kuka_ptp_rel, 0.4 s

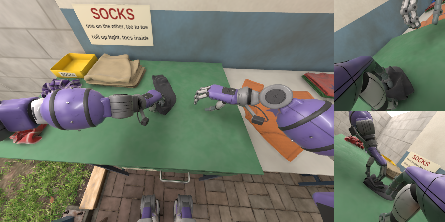R joints 43 60 -24 117 96 -43 -41, 458 -150 902, 20 37 -91, 43 80 42, 41, tips 15 19 124, 21 75 125, 4 75 125, -13 76 122. L joints 94 48 -96 119 17 -43 65, 494 38 843, 22 -17 -96, -78 57 -28, 24, tips 15 -27 124, 21 -65 125, 4 -67 125, -13 -65 122. Torso joints 408. Base. Head 0 55. Camera 166 0 1277, 57 0 -82, 0 -100 0

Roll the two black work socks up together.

L: PTP_REL {A1 -1.41, A2 -0.23, A3 1.01, A4 -0.55, A5 -2.89, A6 0.73, A7 0.95}
L: GRIP(9.8)
L: SET_thumb({thumb_x -0.2, thumb_y -6.3, thumb_z 0.3})
L: SET_index({index_x 0.0, index_y 5.2, index_z 0.0})
L: SET_middle({middle_x 0.0, middle_y 6.3, middle_z 0.0})
L: SET_ring({ring_x 0.0, ring_y 5.6, ring_z 0.1})
